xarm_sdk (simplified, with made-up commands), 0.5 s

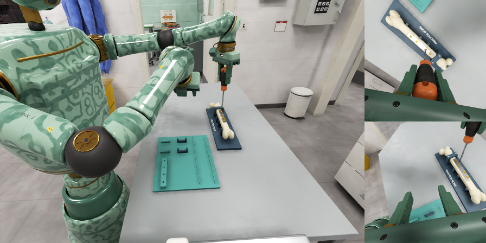R 477 119 1071, 1 71 -71, 100 -1 1, 50. L 621 266 1071, 3 3 -100, -65 76 0, 33. Base. Camera 572 -495 1345, -15 82 -54, 99 16 -3
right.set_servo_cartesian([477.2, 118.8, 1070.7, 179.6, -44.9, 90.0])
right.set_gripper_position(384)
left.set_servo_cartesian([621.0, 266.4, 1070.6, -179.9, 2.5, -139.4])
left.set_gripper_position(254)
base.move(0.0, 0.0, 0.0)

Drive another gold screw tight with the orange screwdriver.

right.set_servo_cartesian([477.1, 118.7, 1070.7, 179.6, -44.9, 90.0])
left.set_servo_cartesian([618.7, 266.5, 1070.6, -178.3, 0.7, -71.5])
left.set_gripper_position(0)
base.move(0.0, -0.1, 0.0)
